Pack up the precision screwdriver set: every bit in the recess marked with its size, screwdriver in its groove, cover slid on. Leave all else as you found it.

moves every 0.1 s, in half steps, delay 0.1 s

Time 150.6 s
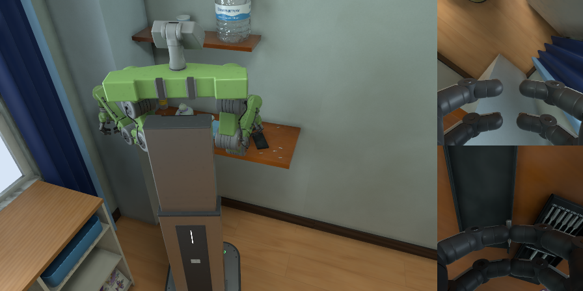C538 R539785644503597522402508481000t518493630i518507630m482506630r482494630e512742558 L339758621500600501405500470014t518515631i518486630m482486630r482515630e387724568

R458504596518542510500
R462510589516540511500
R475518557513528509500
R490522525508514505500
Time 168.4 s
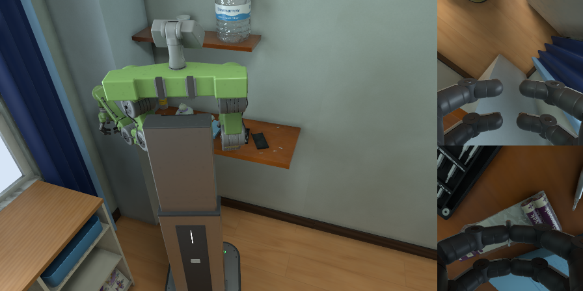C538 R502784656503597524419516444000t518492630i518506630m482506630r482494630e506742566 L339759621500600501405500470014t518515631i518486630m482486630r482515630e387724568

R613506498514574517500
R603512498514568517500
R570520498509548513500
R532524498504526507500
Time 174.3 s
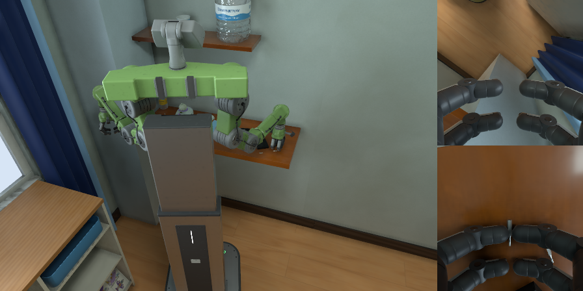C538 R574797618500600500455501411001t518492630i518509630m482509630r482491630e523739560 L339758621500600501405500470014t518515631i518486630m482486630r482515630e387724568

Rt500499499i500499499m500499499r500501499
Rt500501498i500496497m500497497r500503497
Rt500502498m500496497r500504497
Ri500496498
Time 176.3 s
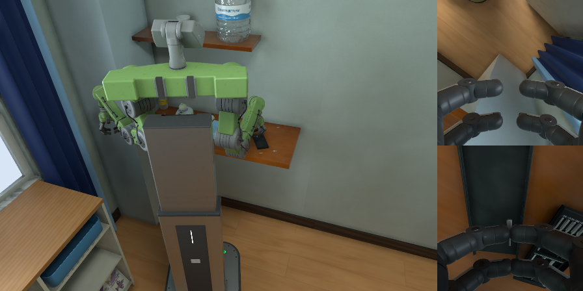C538 R542785640505597525402509482000t518493630i518507630m482506629r482495629e512744555 L339758621500600501405500470014t518515631i518486630m482486630r482515630e387724568

R427512545519548514500
R453520530514534510500
R480524513507518507500
R497516502505508504500
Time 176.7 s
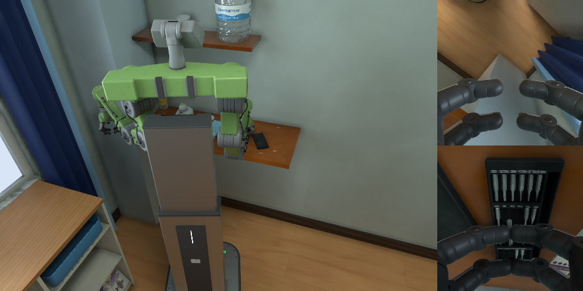C538 R529787648506594533401502513000t518493630i518507630m482506629r482495629e509746555 L339759621500600501405500470014t518515631i518486630m482486630r482515630e388724568

R502506499
hold
hold
R502504496498498501500
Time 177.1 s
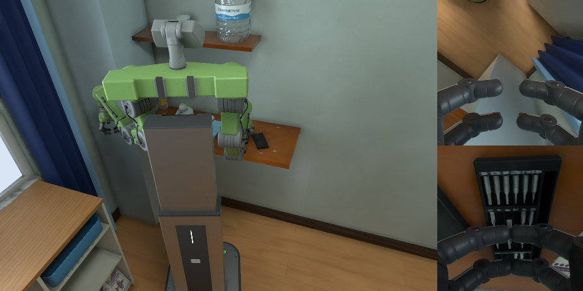C538 R528789649506594534401500516000t518493630i518507630m482506629r482495629e509747554 L339758621500600501405500470014t518515631i518486630m482486630r482515630e388724568

R502510496
R503510498
R503506498
R501502494
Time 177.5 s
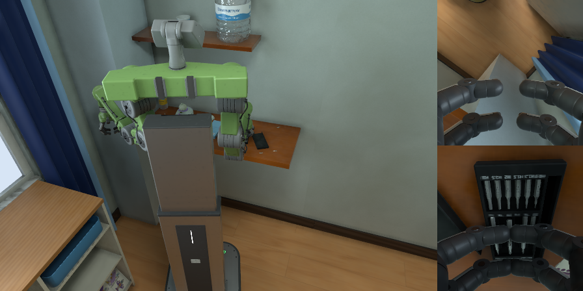C538 R529791649505594533401500516000t518493630i518507630m482506629r482495629e509747554 L339759621500600501405500470014t518515631i518486630m482486630r482515630e387724568

Rt500504498i500494496m500495497r500505497
R500498496t500501499i500498499m500498499r500502499
Rt500499500i500501500m500501500r500499500
Rt500498500
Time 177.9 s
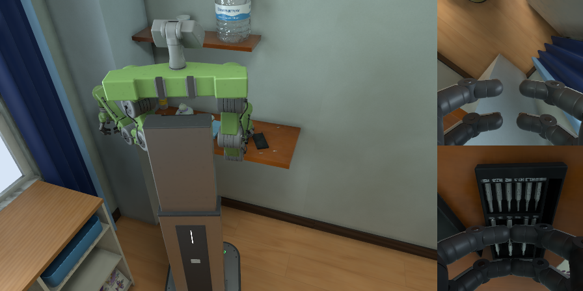C538 R529791648505594534401500516000t518493630i518507630m482507629r482494630e509747553 L339758621500600501405500470014t518515631i518486630m482486630r482515630e388724568

Rt500498500i500502500m500502500r500498500
Rt500496500i500504500m500503500r500496500
Rm500503500r500496500
Rm500503501r500496501
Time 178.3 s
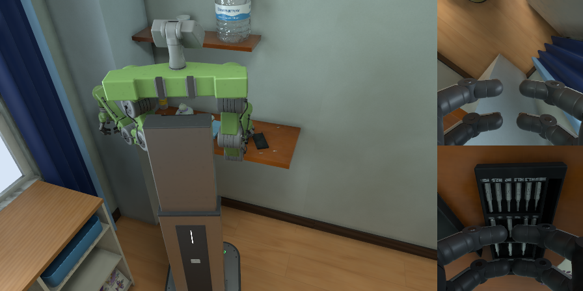C538 R529791648505594534401500516005t518489630i518510630m482509630r482491630e509747553 L339759621500600501405500470014t518515631i518486630m482486630r482515630e387724568

hold
hold
R506482494499506503500t500497500i500503500m500503500r500497500
R516464487497518507500m500504500r500497500
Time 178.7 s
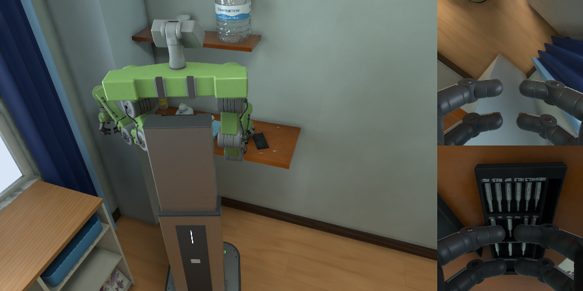C538 R529791648505594533401500516008t518488630i518512630m482512630r482488630e509747553 L339759621500600501405500470014t518515631i518486630m482486630r482515630e387724568

R542464468493540514500i500503500m500503500
R566476448488558522500
R579488437485566521500
R584496434486568519500
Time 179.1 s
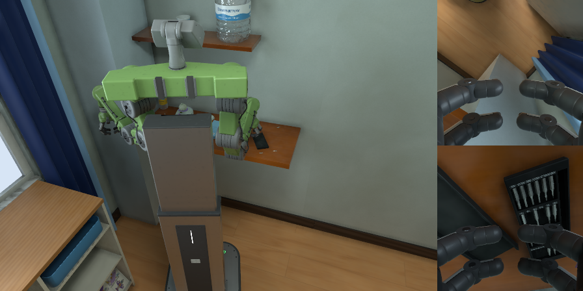C538 R539784640504596526413490548014t518486630i518515630m482515630r482485631e510746554 L339759621500600501405500470014t518515631i518486630m482486630r482515630e387724568

R584500434485568517500
R584500434484570515500
R585500433484572513500
R587500432483574511500
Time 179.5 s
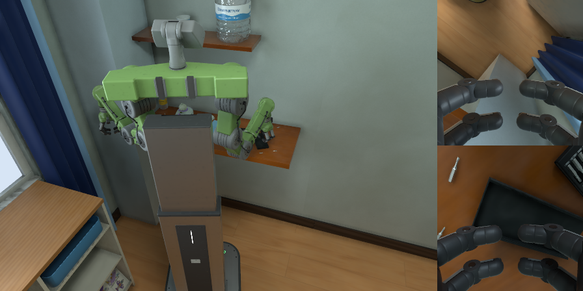C538 R557784625502599515450488586014t518485630i518515630m482515630r482485631e514745555 L339758621500600501405500470014t518515631i518486630m482486630r482515630e387724568

R587504432482574509500
R581510434483570506500
R557518451487550501500
R531522475491528501500
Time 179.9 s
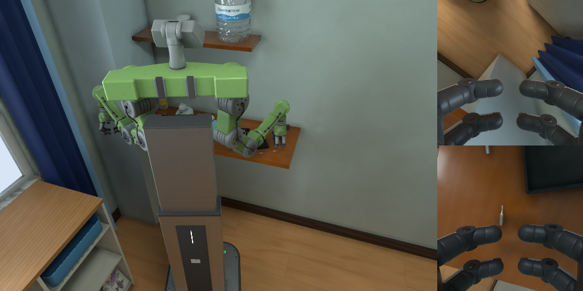C538 R575786611499600503501497600014t518485630i518515630m482515630r482485631e521743557 L339758621500600501405500470014t518515631i518486630m482486630r482515630e387724568

R512514490496512500500
R502504496499504498500
hold
hold
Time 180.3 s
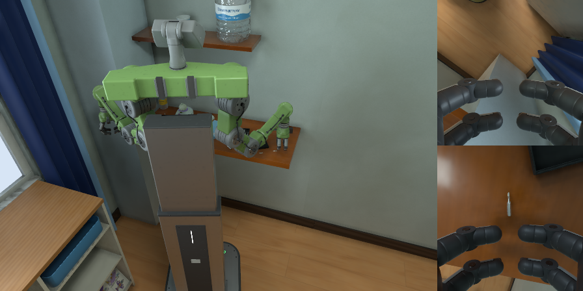C538 R577789609499600500510500600014t518485630i518515630m482515630r482485631e523743558 L339758621500600501405500470014t518515631i518486630m482486630r482515630e387724568

R494506499
R490514499
R487526499
R486534500
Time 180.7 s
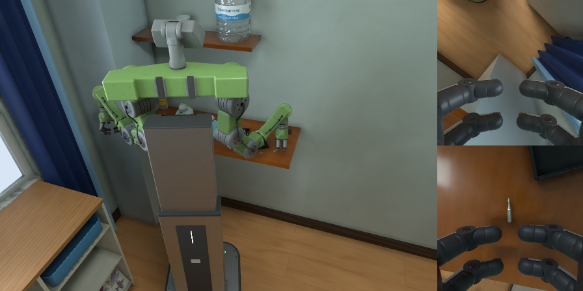C538 R576791610500600500510500600014t518485630i518515630m482515630r482485631e522744557 L339758621500600501405500470014t518515631i518486630m482486630r482515630e387724568

R490530499
R496518498
R501508497
R501502497502500499500
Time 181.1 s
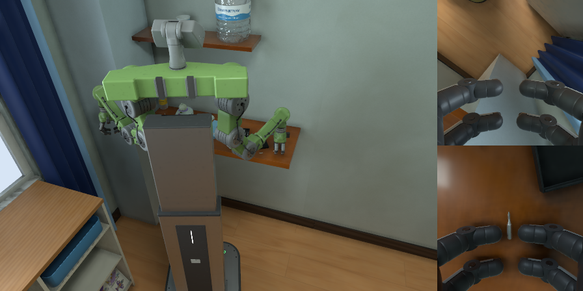C538 R574796610500600500510500600014t518485630i518515630m482515630r482485630e521746556 L339758621500600501405500470014t518515631i518486630m482486630r482515630e388724568

hold
Rt500503500i500498500m500498500r500502500
Rt500506500i500496500m500496500r500504500
Ri500496500m500496500
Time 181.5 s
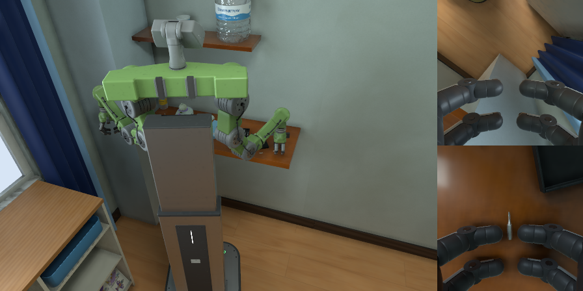C538 R574797610500600500510500600011t518487630i518514630m482514630r482486630e520746556 L339758621500600501405500470014t518515631i518486630m482486630r482515630e387724568

Ri500496501m500496501r500504501
Rt500503501i500496501m500496501r500504501
Ri500495500m500495500r500505500
Rt500503500i500495500m500495500r500505500
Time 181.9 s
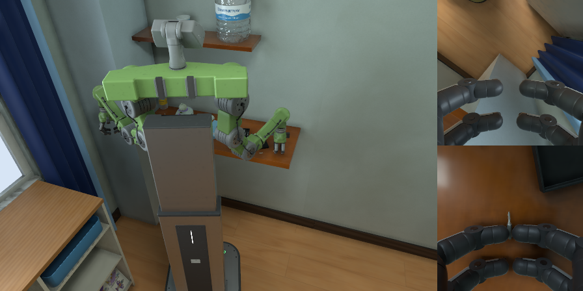C538 R574796610500600500510500600001t518493631i518509631m482509631r482491631e520746556 L339758621500600501405500470014t518515631i518486630m482486630r482515630e387724568

Rt500500499i500499499m500499499r500501499
Rt500501498i500496497m500497497r500503497
Rt500502498i500495497m500496497r500504497
Rm500495498r500505498
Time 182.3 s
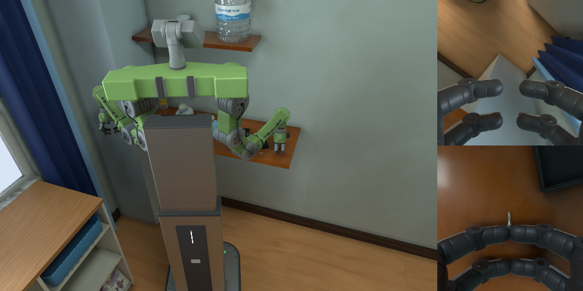C538 R574797610500600500510500600000t518493630i518507630m482507630r482494630e520746556 L339758621500600501405500470014t518515631i518486630m482486630r482515630e387724568

Rt500503499m500495498r500505498
Rt500504498i500494497m500494497r500506497
Ri500493496m500493496r500507496
hold
R500498500500498500500
R500486500500488500500
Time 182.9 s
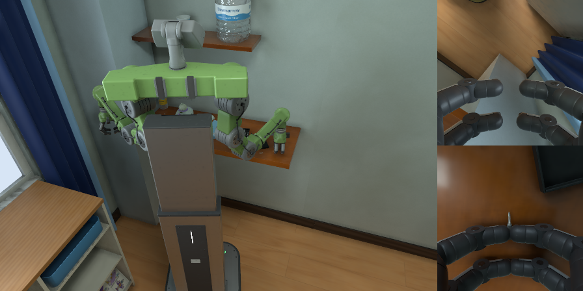C538 R574797610500600500510500600000t518493630i518507630m482506630r482494630e520746556 L339758621500600501405500470014t518515631i518486630m482486630r482515630e387724568

R500472500500474500500
R494460502500444500500
R485454507500416500500
R475460516499406498500
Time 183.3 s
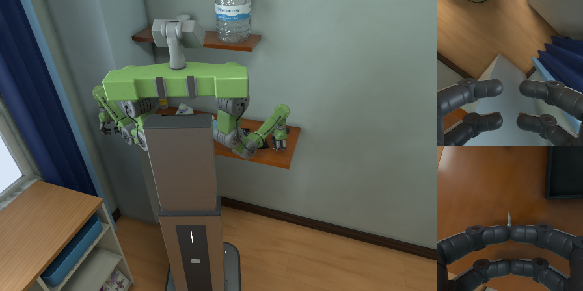C538 R574791610500600500486500599000t518493630i518507630m482506630r482494630e521744556 L339758621500600501405500470014t518515631i518486630m482486630r482515630e388724568

R467472523497404499500
R461484528498402501500
R459492529501402502500
R457496530501402502500
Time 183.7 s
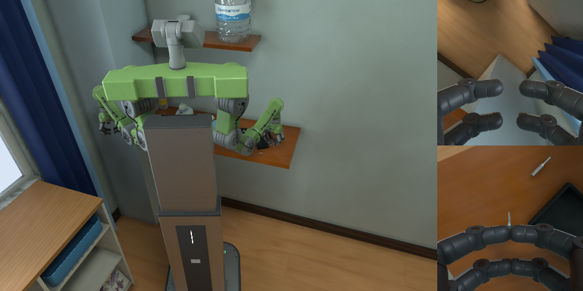C538 R566785616501600500418501557000t518493630i518507630m482506630r482494630e519740557 L339758621500600501405500470014t518515631i518486630m482486630r482515630e388724568

R457498530500402500500
R457500530500402500500
R459500529500404500500
R457498530500402500500
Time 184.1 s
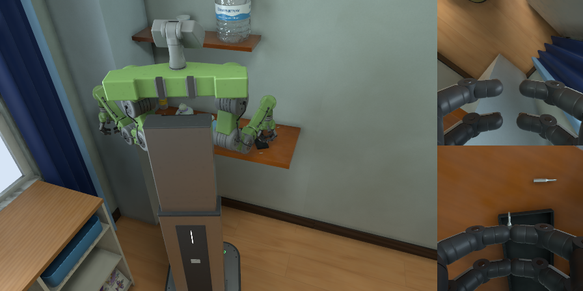C538 R556784623501600500401501485000t518493630i518507630m482506630r482494630e517738559 L339758621500600501405500470014t518515631i518486630m482486630r482515630e387724568

R457498530501402502500
R457500530501404502500e493482512 Le500502500
R457500530500404500500
R457500530500402500500
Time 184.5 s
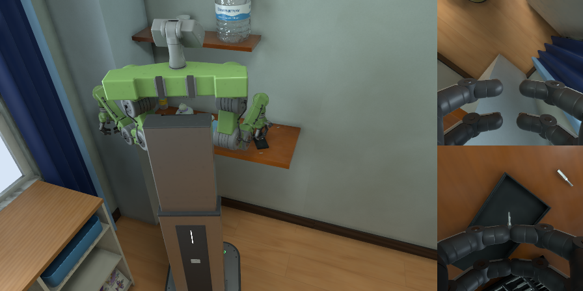C538 R547784630500600500438500422000t518493630i518507630m482506630r482494630e515735561 L339758621500600501405500470014t518515631i518486630m482486630r482515630e388724568

R459498529501402502500
R459498529501404502500
R457498530500404500500
R457500530500402500500
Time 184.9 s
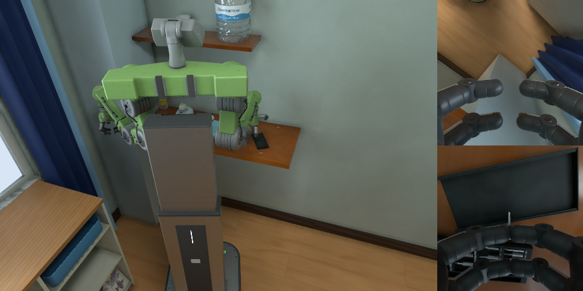C538 R537785637501600499507499400000t518493630i518507630m482506630r482494630e514732564 L339758621500600501405500470014t518515631i518486630m482486630r482515630e387724568

R460500530501402502500
R459502529501404502500
R459504529501404502500
R464516526501406502500
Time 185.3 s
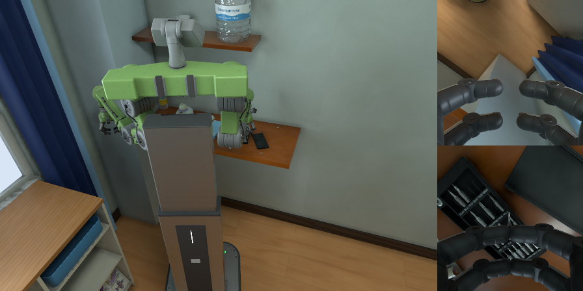C538 R528785644501600499573499432000t518493630i518507630m482506630r482494630e512729569 L339758621500600501405500470014t518515631i518486630m482486630r482515630e388724568

R473524520501414502500
R485526510501438502500
R497522502503466501500
R501514497502486499500
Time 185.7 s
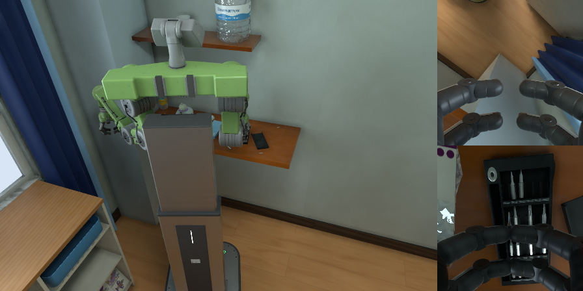C538 R522790649500600499598500481000t518493630i518507630m482506630r482494630e511728572 L339759621500600501405500470014t518515631i518486630m482486630r482515630e388724568

hold
R501498497501500502500
hold
hold
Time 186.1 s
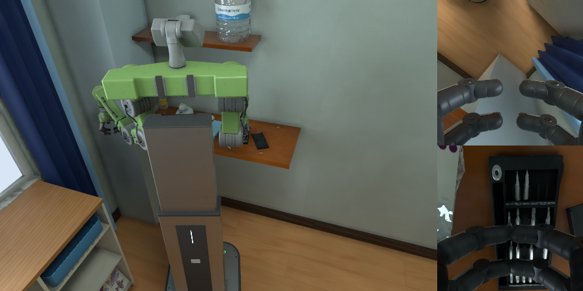C538 R522791648500600500599500485000t518493630i518507630m482506630r482494630e511729572 L339758621500600501405500470014t518515631i518486630m482486630r482515630e388724568

R502500496487502501500
R502500496474502505500
R503498501472500504500
R501498502470500505500
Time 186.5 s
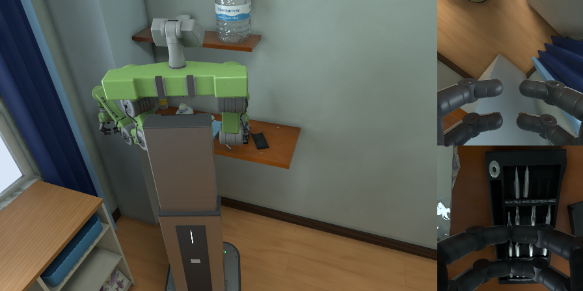C538 R522791648498599488599500484000t518493630i518507630m482506630r482494630e512726578 L339758621500600501405500470014t518515631i518486630m482486630r482515630e388724568

R501496502470500505500
R501496502473500506500
R502500499483500504500
R502502499
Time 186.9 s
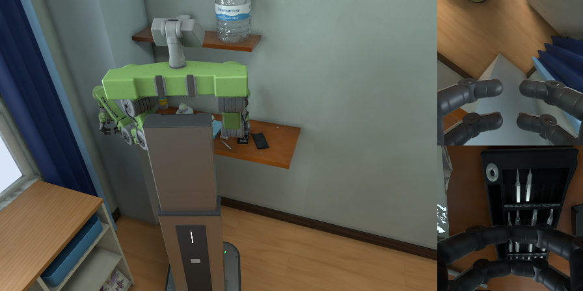C538 R522791648495595468599500484000t518493630i518507630m482506630r482494630e514718592 L339759621500600501405500470014t518515631i518486630m482486630r482515630e388724568

hold
R501498502502500499500i500494497m500495497r500505497
Rt500501499i500498499m500498499r500502499
Rt500499500i500501500m500501500r500499500
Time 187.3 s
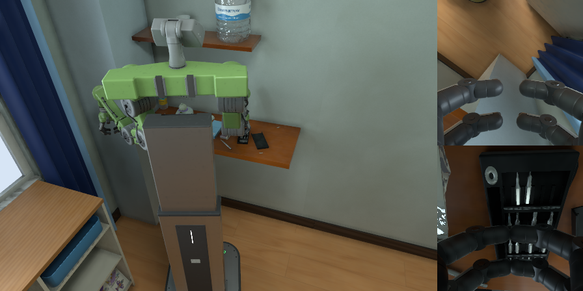C538 R523792649495594466599500484000t518493630i518507630m482506630r482494630e515717595 L339758621500600501405500470014t518515631i518486630m482486630r482515630e388724567

Rt500498500
Rt500498500i500502500m500502500r500498500
Rt500497500i500504500m500504500r500496500
Rt500497500r500496500
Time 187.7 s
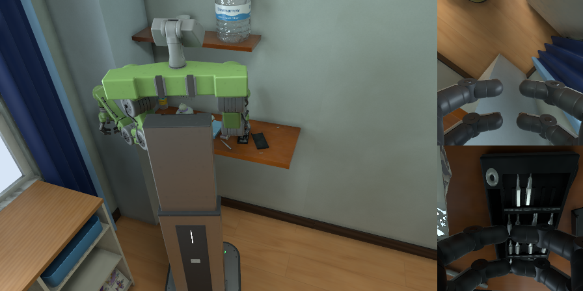C538 R523792649495594466599500484002t518491630i518509630m482508630r482492630e514717595 L339759621500600501405500470014t518515631i518486630m482486630r482515630e388724568

hold
hold
hold
R503484498501510497500t500497500i500503500m500503500r500497500
R506470498502524492500m500504500r500496500
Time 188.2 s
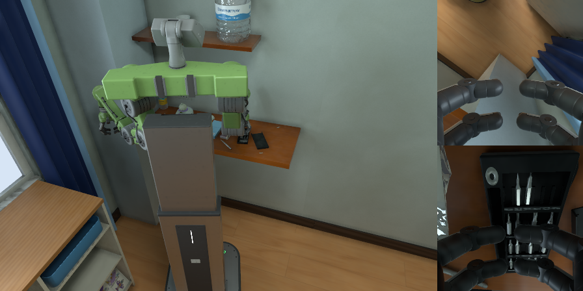C538 R523792649495594466599500484007t518488630i518512630m482511630r482489630e514717595 L339758621500600501405500470014t518515631i518486630m482486630r482515630e388724567

R518462502502550482500
R532460505503574475500t500499501
R541466509503586472500
R548474512503588472500
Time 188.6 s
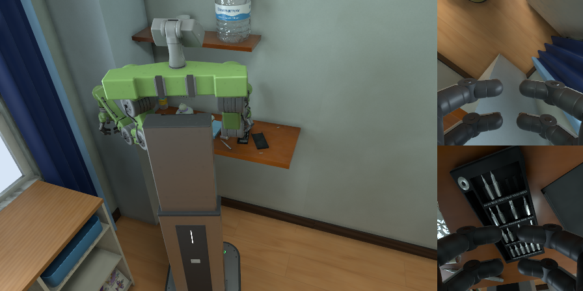C538 R526784650495595470586489450013t518485630i518514630m482515630r482485630e516717593 L339759621500600501405500470014t518515631i518486630m482486630r482515630e388724567

R551478512504588473500
R551480512505588475500
R551480512505588478500
R551480512505590478500
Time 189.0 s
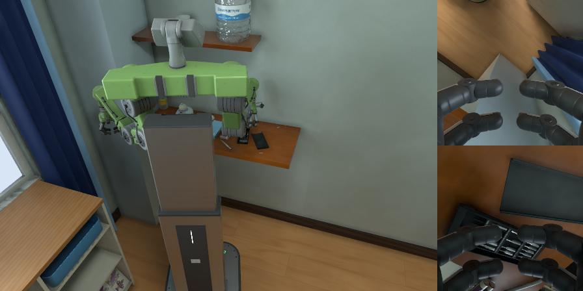C538 R537779653496597476531479407013t518485631i518515630m482515630r482485630e520718593 L339759621500600501405500470014t518515631i518486630m482486630r482515630e388724568

R551480512505590478500
R550480511507588481500
R551480512508590483500
R551480512506592484500
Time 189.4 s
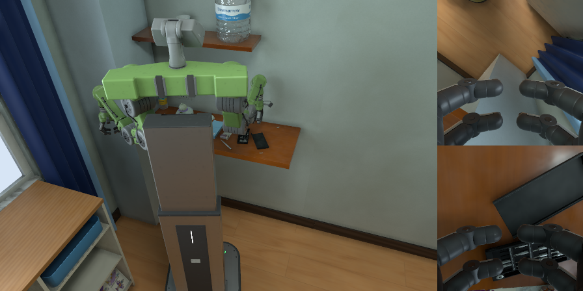C538 R549775656497598483462483409013t518485631i518515630m482515630r482485630e525720595 L339758621500600501405500470014t518515631i518486630m482486630r482515630e388724567

R551480512505590485500
R550480511506590487500
R550480511509592487500
R551480512508592490500
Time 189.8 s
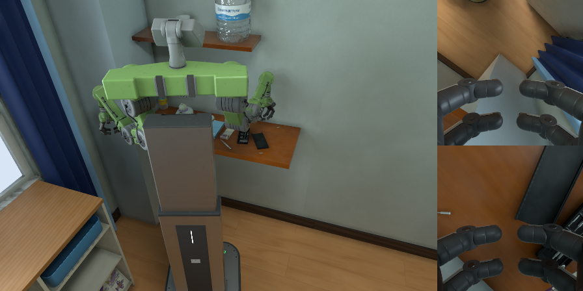C538 R560771660498599488411493455013t518485631i518515630m482515630r482485630e530720597 L339758621500600501405500470014t518515631i518486630m482486630r482515630e388724567

R551480512509592492500
R550480511509590492500
R548480512508590495500
R545482511507584496500
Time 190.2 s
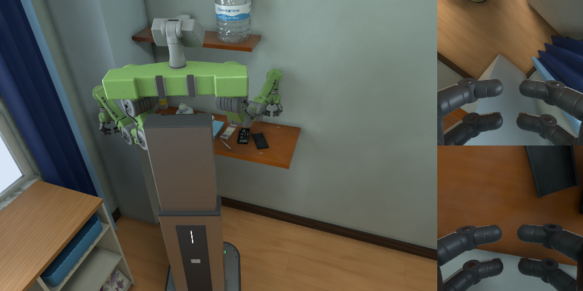C538 R571767663499600496403500523013t518485631i518515630m482515630r482485630e536719599 L339758621500600501405500470014t518515631i518486630m482486630r482515630e388724567

R536486508506558498500
R524490504504532500500
R512492500
hold
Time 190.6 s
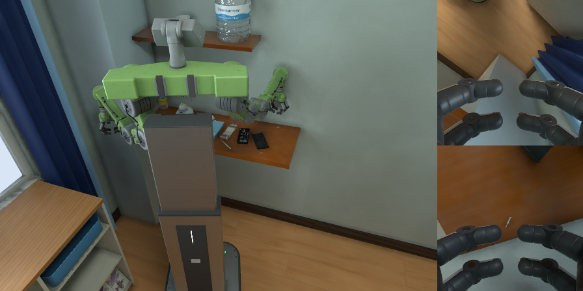C538 R579764666500600500423500564013t518485631i518515630m482515630r482485630e541716600 L339758621500600501405500470014t518515631i518486630m482486630r482515630e388724567

hold
hold
hold
hold
hold
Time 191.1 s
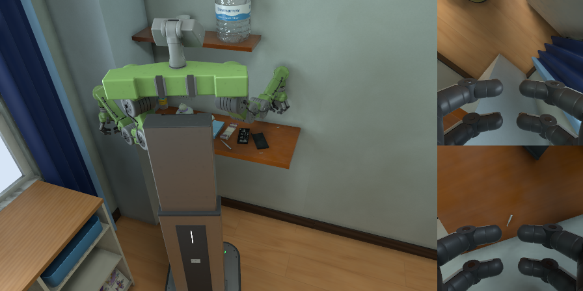C538 R580764666500600500424500565013t518485631i518515630m482515630r482485630e541716600 L339758621500600501405500470014t518515631i518486630m482486630r482515630e388724567

R498498497
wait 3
R499512498
R501530497500502500500
R501552497
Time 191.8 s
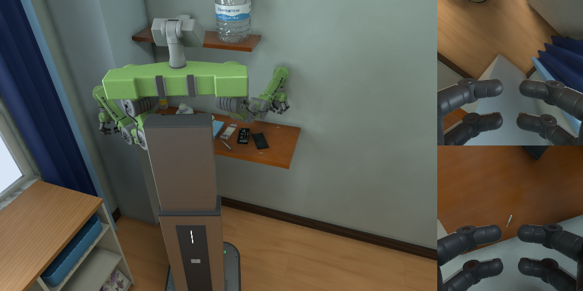C538 R579765666500600500424500565013t518485631i518515630m482515630r482485630e541716600 L339758621500600501405500470014t518515631i518486630m482486630r482515630e388724567

R501570497
R499578498502500499500
R499576498
R499574498
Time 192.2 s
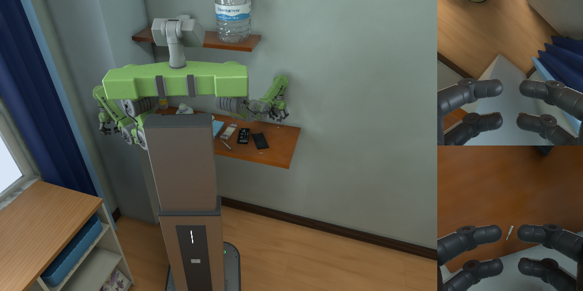C538 R580780666500600499424500565013t518485631i518515630m482515630r482485630e541719599 L339758621500600501405500470014t518515631i518486630m482486630r482515630e388724567

R501570497e500506504
R501552497
R499530498
R499512498
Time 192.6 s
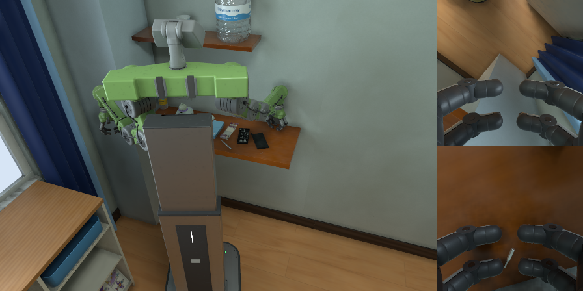C538 R580795666500600499424500565013t518485631i518515630m482515630r482485630e541720600 L339759621500600501405500470014t518515631i518486630m482486630r482515630e388724567

R501504497
hold
R498500497t500499500
hold
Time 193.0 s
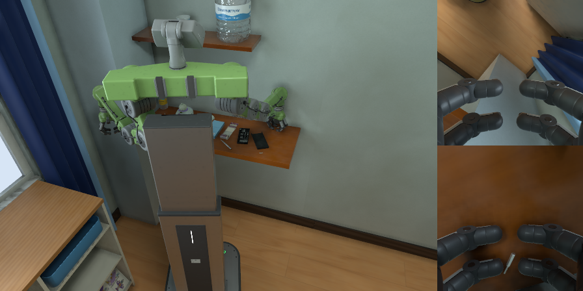C538 R580796666500600500424500565013t518486630i518514630m482515630r482485630e541719600 L339758621500600501405500470014t518515631i518486630m482486630r482515630e388724567

Rt500505500i500496500m500496500r500504500
hold
Ri500496501m500496501r500504501
Rt500503500i500496500m500496500r500504500
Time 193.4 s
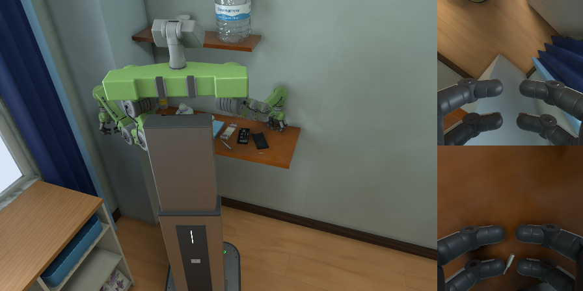C538 R580797666500600500424500565007t518489630i518512630m482513630r482487630e541720600 L339758621500600501405500470014t518515631i518486630m482486630r482515630e388724567

R501500497t500503500i500495500m500495500r500505500
Rt500503500i500495500m500495500r500505500
Rt500503500i500496500m500495500r500505500
Rt500499500i500499500m500499500r500501500
